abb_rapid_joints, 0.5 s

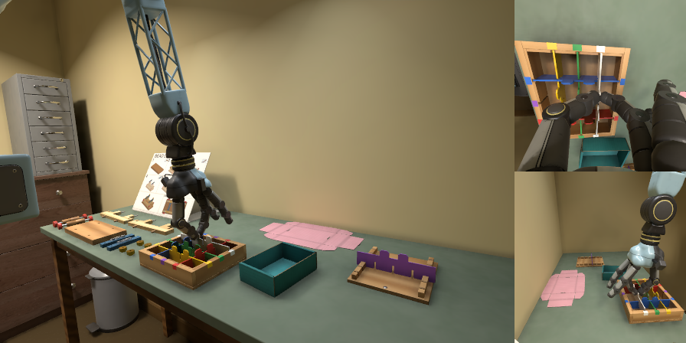R joints -6 37 -4 132 10 4 -3, 557 20 873, 12 -2 -99, 99 -7 12, 0, tips 0 -12 175, 30 104 173, 0 8 177, -30 99 175. Torso joints 581. Base. Camera 47 -538 1122, 82 56 -13, 55 -83 -5
MoveAbsJ [-6.3,37.2,-3.6,131.9,10.3,4.3,-2.6], vmax, fine, tool0;
g_MoveTo 0.0;
Set_thumb [0.0,-12.0,174.9];
Set_index [30.3,103.6,173.0];
Set_middle [0.0,8.3,177.4];
Set_ring [-30.3,98.8,175.0];
Set_torso [580.9];
Set_base [0.0,0.0,0.0];

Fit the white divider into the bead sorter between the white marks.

MoveAbsJ [-7.3,38.7,-4.4,131.7,10.5,3.0,-2.3], vmax, fine, tool0;
Set_thumb [0.0,0.8,169.1];
Set_index [30.3,108.9,169.5];
Set_middle [0.0,-11.4,168.1];
Set_ring [-30.3,98.4,175.2];
Set_base [0.1,0.0,0.0];
